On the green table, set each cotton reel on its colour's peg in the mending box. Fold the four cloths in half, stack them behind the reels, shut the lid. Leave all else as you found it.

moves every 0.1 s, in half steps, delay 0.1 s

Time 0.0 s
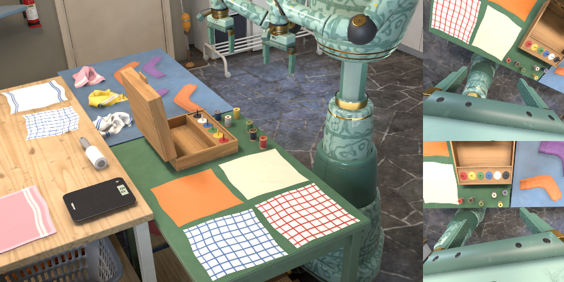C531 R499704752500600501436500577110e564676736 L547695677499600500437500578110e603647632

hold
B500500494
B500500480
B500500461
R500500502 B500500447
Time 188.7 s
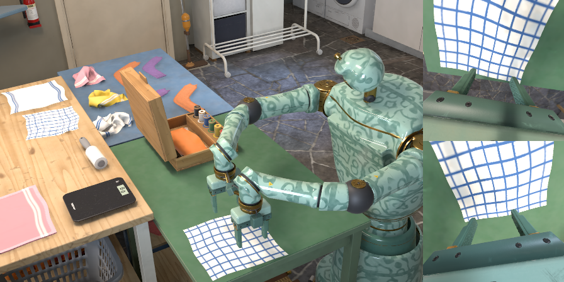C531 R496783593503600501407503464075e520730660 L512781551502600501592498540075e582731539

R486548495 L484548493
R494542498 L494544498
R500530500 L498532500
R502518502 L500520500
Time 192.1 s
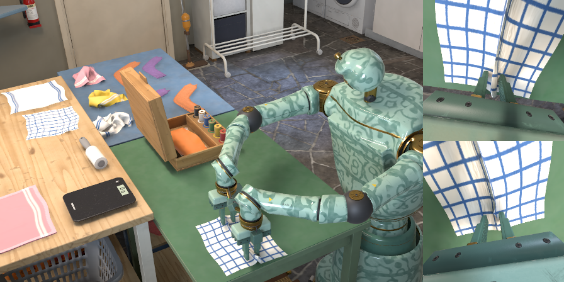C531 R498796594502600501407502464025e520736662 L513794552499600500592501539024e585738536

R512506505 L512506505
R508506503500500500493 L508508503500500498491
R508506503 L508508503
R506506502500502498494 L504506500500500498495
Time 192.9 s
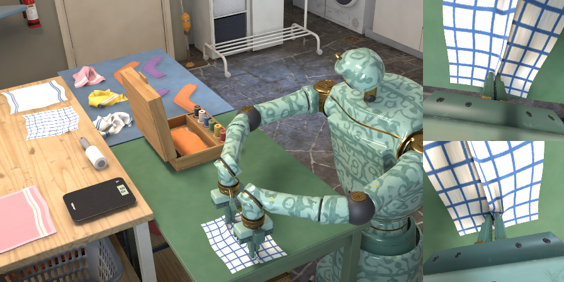C531 R500796595501600501407502464007e519736664 L515794553499600500592501539002e586738535

hold
R504508500
hold
hold
hold
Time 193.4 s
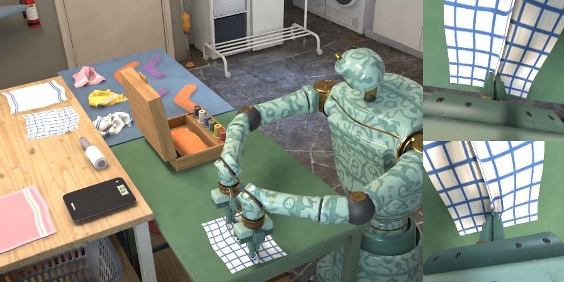C531 R500796595502600501407502464003e519736664 L515794553499600500592501539002e586738535

R504502502 L506502500
R506494502 L508496503
R510482505 L512482505
R514466507 L514466505
R517456509 L518454507
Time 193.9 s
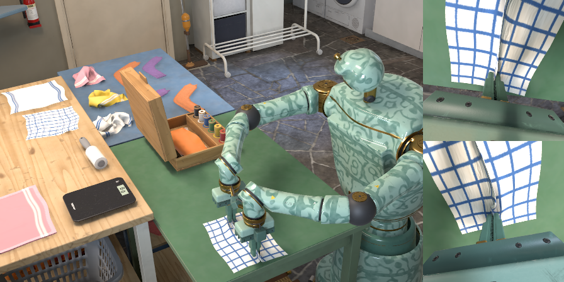C531 R501794595502600501407503464003e519735665 L517792553500600500592500539002e586737534

R519452509 L521452511
R519452509500498500500 L523452511
R521452511500496500500 L525452514502498500500
R523452511500494500500 L527452514502496500500
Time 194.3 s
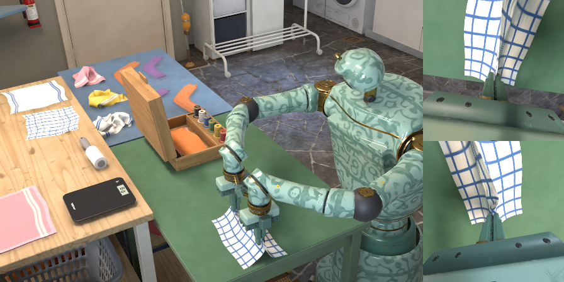C531 R505784597502600501407502463003e518729668 L521782555500600500592501539002e589731531

R523454511500494500500 L529454514500494498500
R523454511500494502500 L529456514
R525454512500494500500 L529456516500496498500
R527454514500494500500 L529456514
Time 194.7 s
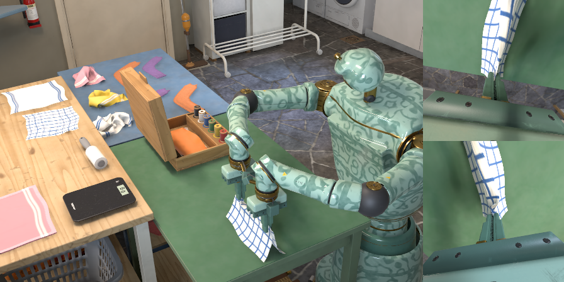C531 R510774600501600500409501459003e517723671 L527772558500600500591500542002e592725528

R527454514500494500500 L529456514502496498500
R527456514500494500500 L531456516
R529456514 L531456516500496500500
R529458514 L531456516500498500500
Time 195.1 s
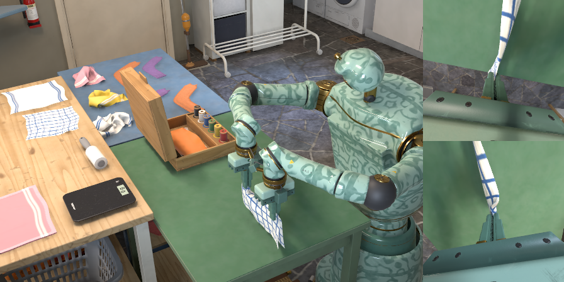C531 R515765602501600500411501455003e517717674 L533763561500600501590499544002e595718526

R531458516 L531458516
R531460516 L533458516
R531460516 L533458516
R533460516 L533458516
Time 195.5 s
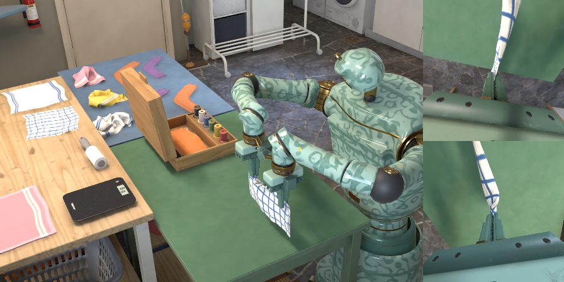C531 R521756605500600500411500455003e518710677 L539755564500600500589500545002e598711524

R533460516 L533460516
R529464514 L531464516
R525470512 L525468514
R519478509 L517476509
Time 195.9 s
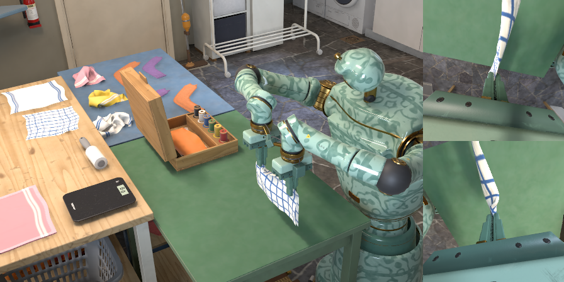C531 R528747609501600500411501455003e521702680 L546746568500600500589500545002e603703524

R512486507 L512484505
R506494504
L502498502
hold
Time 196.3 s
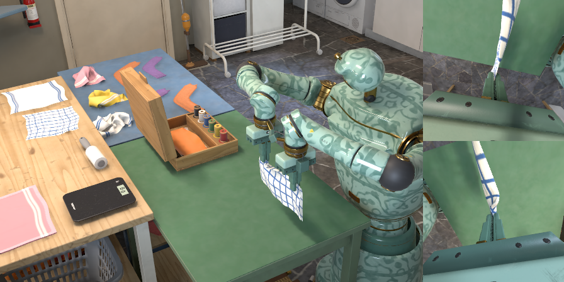C531 R529746610501600500411501455003e521701681 L548744569500600501589499545002e604702524

R502498500
R502498500
hold
hold
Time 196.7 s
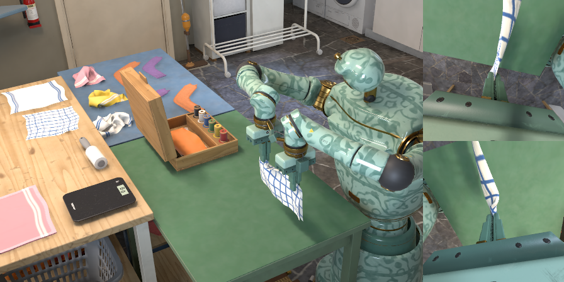C531 R529746609501600500411501455003e521701681 L548744569500600501589499545002e604702524

hold
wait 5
B500497500
B500491500
B500484500
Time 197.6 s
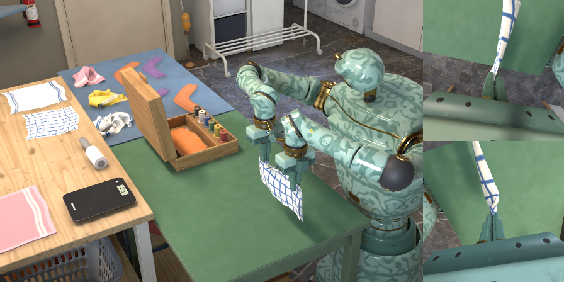C531 R529746610501600500411501455003e521701681 L548744569500600501589499545002e603702525

B500477500
B499470500
B499464500
B499458500
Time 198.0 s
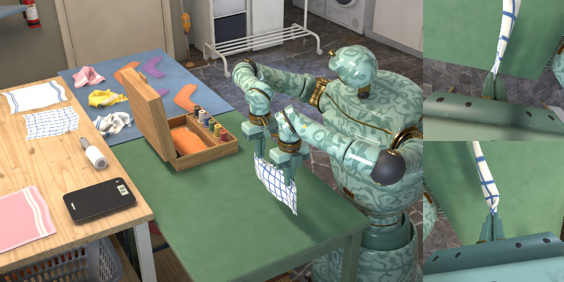C531 R524746619501600501411501455003e515701693 L543744579500600501589499545002e598702536

B500453500
B499448500
B499443500
B499438500
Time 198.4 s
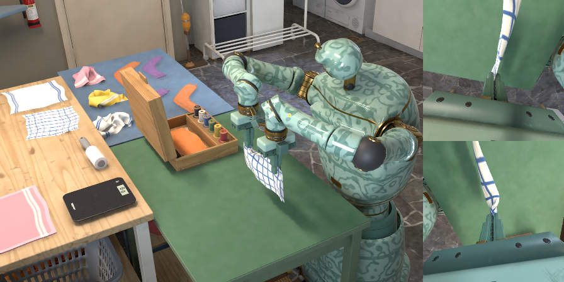C531 R515746638501600500411501455003e506701712 L534744597500600501589499545002e588702555

B499435500
B499432500
B499430500
B499429500
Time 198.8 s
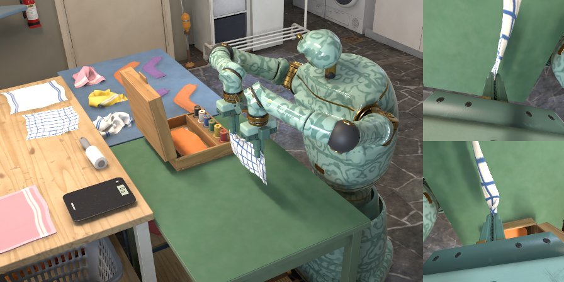C531 R503746662501600500411501455003e493701737 L522744622500600501589499545002e576702581

B499429500
B499429500
B499430500
B499431500
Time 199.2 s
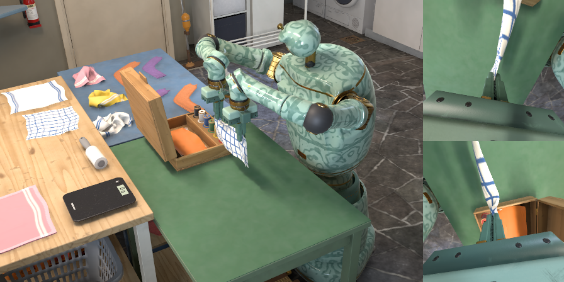C531 R492746686501600500411501455003e483701757 L510744645500600501589499545002e566702601

B499433500
B499437500
B499440501
B499444501
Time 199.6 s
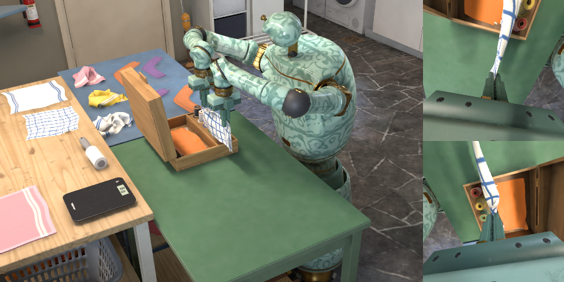C531 R479746712501600500411501455003e471701782 L497744671500600500589499545002e553702626

B499448500
B500454499
B500460500
B500466500
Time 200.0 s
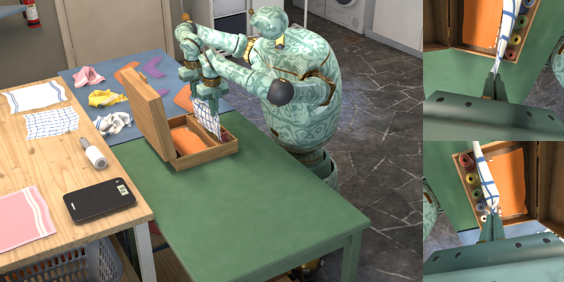C531 R468746733501600500411501455003e459701806 L487744693500600500589499545002e542702650

B499473500
B499479500
B500486500
B500493500
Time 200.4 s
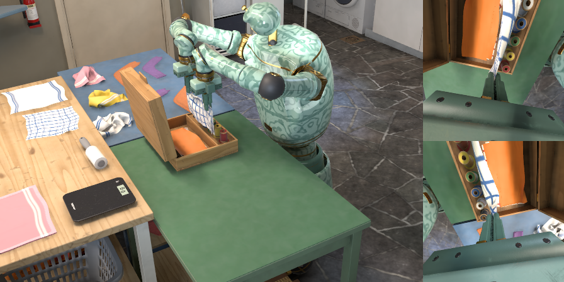C531 R464746743501600500411501455003e455701814 L482744702500600500589499545002e538702658

hold
hold
hold
hold
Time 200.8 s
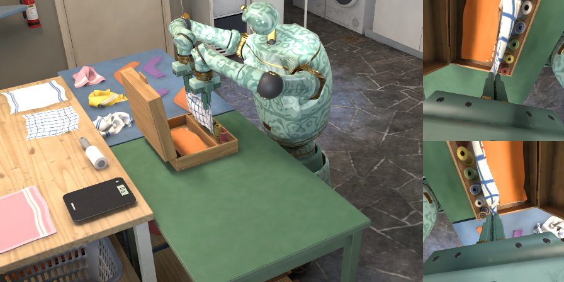C531 R463746743501600500411501455003e455701815 L482744703500600501589499545002e538702658

hold
hold
hold
hold
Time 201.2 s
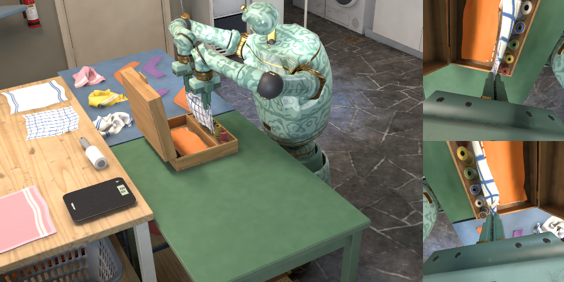C531 R463746743501600500411501455003e455701815 L482744703500600501589499545002e538702658

hold
hold
hold
hold
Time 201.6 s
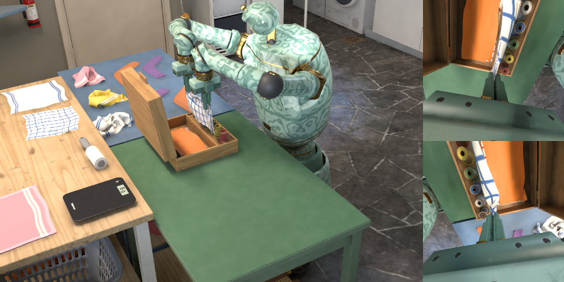C531 R463746744501600500411501455003e455701815 L482744703500600501589499545002e538702658

hold
hold
hold
hold
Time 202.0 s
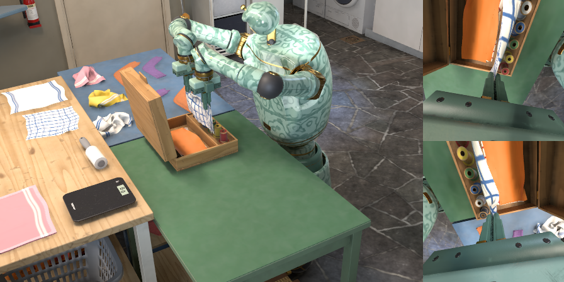C531 R463746744501600500411501455003e455701815 L482744703500600501589499545002e538702658

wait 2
R502502502 L502502502
R502504502 L502504502
R500510504 L500510504
R500516506 L500516506
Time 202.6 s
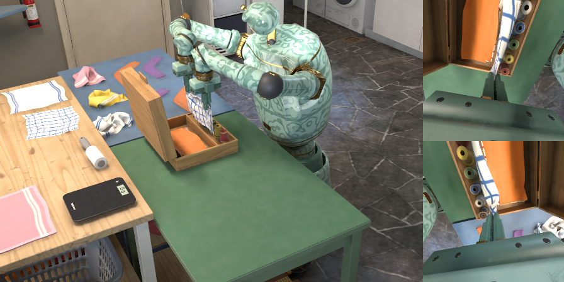C531 R463746744501600500411501455003e455701815 L482745703500600501589499545002e537702658

R502522506 L501520508
R501522508 L501522508
R501522508 L501524508
R501524508 L501524508
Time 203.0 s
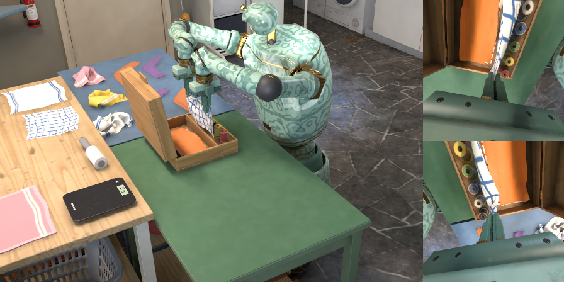C531 R463751745501600500411501455003e453704816 L482749705500600501589499545002e536705658

R500526506500500502500 L500524506
R500524506 L500524506
R500524506 L500524506498500502500
R502524504 L502524504
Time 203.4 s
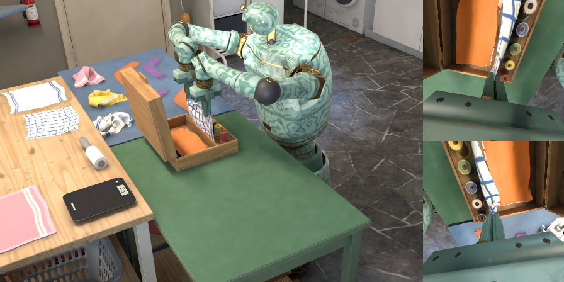C531 R463756746500600500411500455003e452708818 L481755706500600500589499545002e535708658

R500526502 L500526502
R498524500 L498524498
R494522498 L494522498
R490522495 L490522495
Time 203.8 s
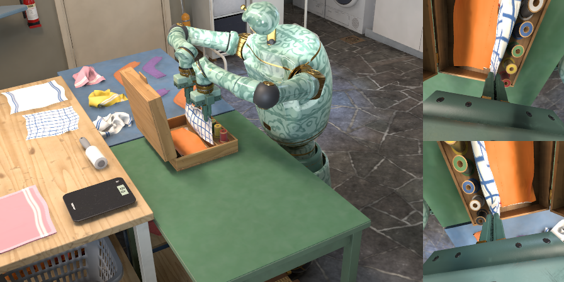C531 R463762747500600500411500455003e451711818 L481760706500600500589500545002e534712657

R486518493 L486518493
R483516491 L485516491
R483514491 L483514491
R483514491 L483514491
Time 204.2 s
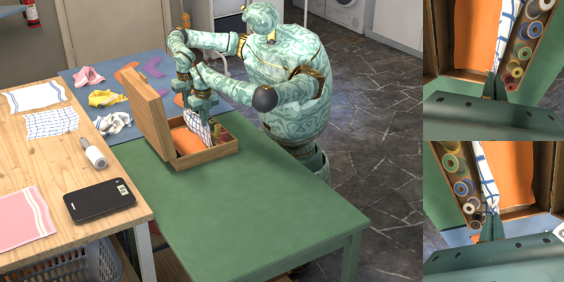C531 R459766745500600500411500455003e451715816 L478764704500600500589500545002e533715657

R481514491 L483514491
R481514491 L483514491
R483512491 L481514491
R483514491 L483514491
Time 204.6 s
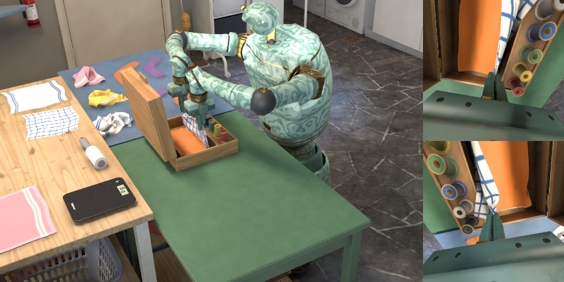C531 R455769743500600500411500455003e450717815 L474768702500600500589500545002e531718658

R483514491 L483514491
R483514491 L483514491
R481512491 L481514491
R481512491 L481512491
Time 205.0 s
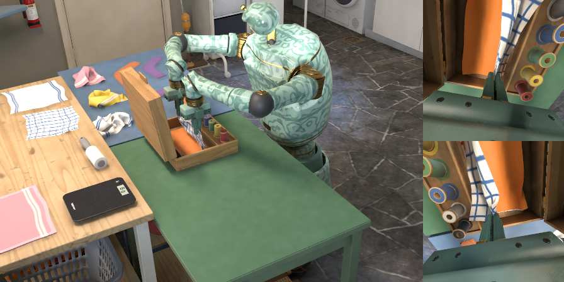C531 R452772741500600500411500455003e450720813 L470770700500600500589500545002e529720659

R481512491 L481512491
R481512491 L483512489
R481512491500498502500 L481512489
R481512491 L481512491
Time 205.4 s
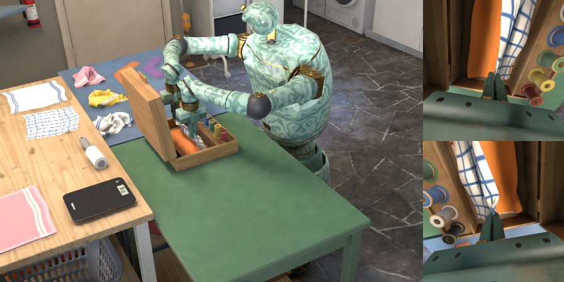C531 R448775739500600500411501455003e450722811 L466773698500600500589500545002e528722660

R481512491 L483512491
R481514491 L483514491
R485516491 L483516491
R484516493 L484516493
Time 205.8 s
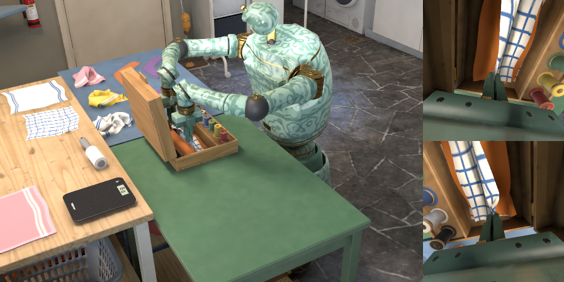C531 R443778737500600500411500455003e450725808 L461777696500600500589500545002e525725662

R484516493 L486518493
R484518493 L486518493
R486516493 L486516493
R488512495 L488514493
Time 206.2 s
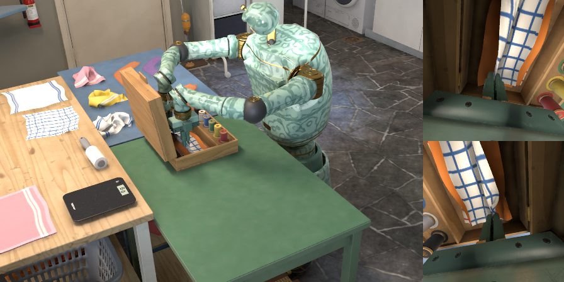C531 R440782735500600500411500455003e451728806 L458781694500600500589500545002e524728664

R494508498 L492510496
R496506498 L496504498
hold
hold
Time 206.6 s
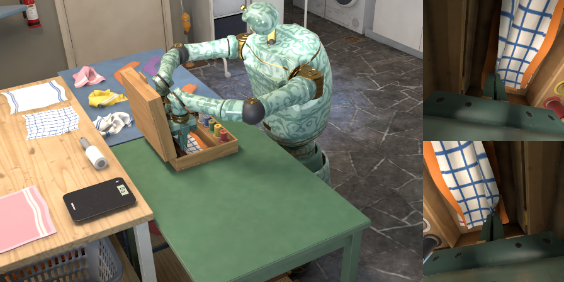C531 R438785734500600500411500455003e451730805 L456783693500600500589500545002e523729665

hold
R496498500500500500511 L496498498500500500512
R492498496500500500519 L492498496500500500520
R488498493 L488498493
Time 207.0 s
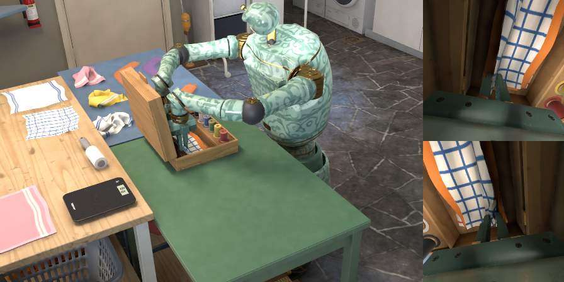C531 R437784734500600500411500455022e451730805 L455783693500600500589500545022e522730665

R486496493 L486498493
R484494493 L484494493
R486492493 L486492495
L492494497
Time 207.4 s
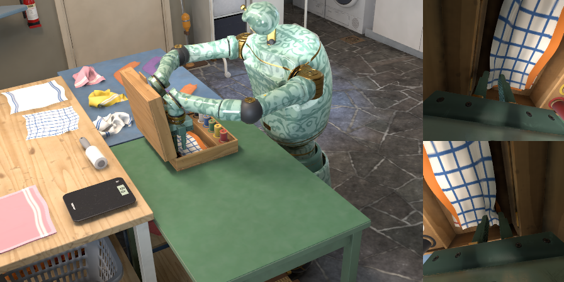C531 R434784732500600500411500455022e451730803 L452782691500600500589500545022e521730667

R498496500
hold
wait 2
R504490500 L502492500
R506480502 L504484500
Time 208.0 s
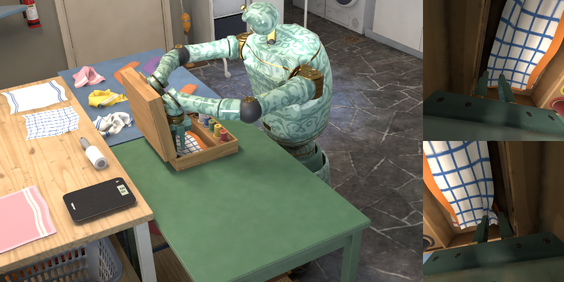C531 R434783732500600500411500455022e452729802 L452782691500600500589500545022e520729668

R510462505 L506470502
R514446507500502500507 L510458505
R527436512500506500500 L518448507
R541434517500510500514 L528446506500500500511
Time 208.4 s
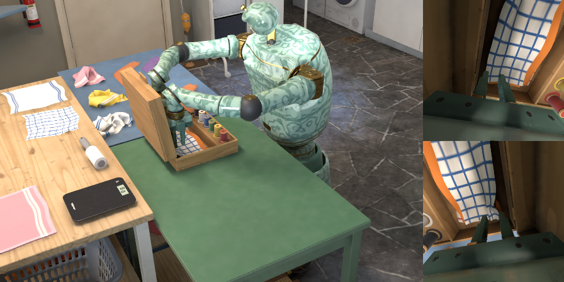C531 R435776733500600500411500455029e451725803 L453776692500600500589500545022e521726667

R553438519500516500500 L538450506
R559444518500522498509 L546454507500500498518
R556456510496524498500 L550460505
R546466503494526500504 L554466503500498500507
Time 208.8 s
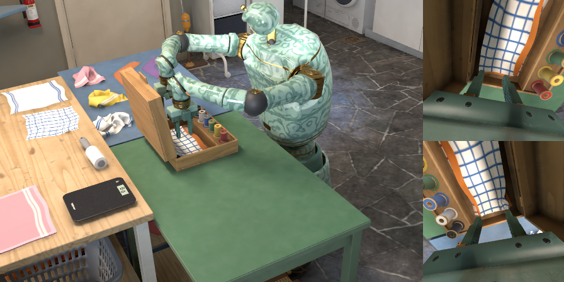C531 R445763736499600500406499465052e452715808 L460766693500600500589500545040e526719663

R532476498490530503500 L558472498
R518486495486532505504 L561476492502500498509
R512492495486532505500 L559482486
R508492495486532505504 L559488480500500498507
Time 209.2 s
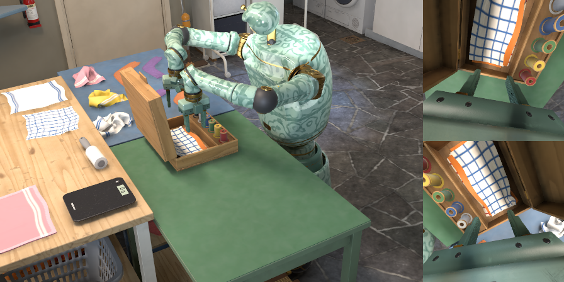C531 R452758736496600493401495486060e452709812 L471760692499600500589501546056e534714656

R510490493486530505500 L558494474
R510490493484530505504 L558496470500500500506
R510492493484532505500 L556498469
R510492493484532505504 L556498469500500498506
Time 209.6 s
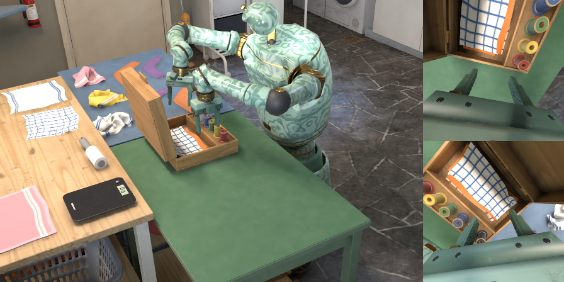C531 R454757734488598484401490513068e453706816 L485758686499600500589501545069e548714648

R510492493486530505500 L556498469
R508492493486530505504 L556498467500500500506
R508492493486532507500 L556498467500500500500
R510492493484532507503 L556498469500500498506
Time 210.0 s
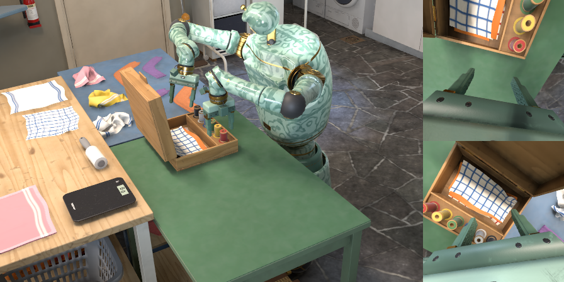C531 R455755733480595477407489536076e454703816 L496758680499600500589501545081e560715643

R510492493484532505500 L556498469
R510492493486532505504 L554496469500500500506
R510490493486532505500 L556496469
R510490493486532505504 L556498469500500500505
